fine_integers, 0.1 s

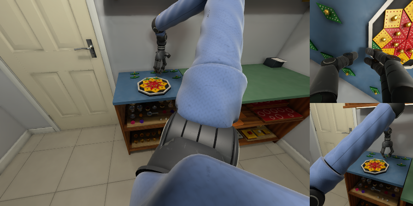R 470 -961 851, 1 0 -100, 25 97 0, 18, tips 0 -21 176, 15 20 178, -15 19 178. Base. Head -64 39. Camera 91 -85 1271, 34 -69 -63, -90 -44 0
47035,-96128,85102,3950,31077,54,1803,0,-2115,17630,1517,2002,17823,-1517,1874,17805,0,0,0,-11119,6804

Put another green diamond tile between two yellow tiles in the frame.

45664,-100893,85144,3148,31142,-17,1825,0,-2131,17628,1517,2048,17811,-1517,1914,17820,-1,0,0,-11111,6804
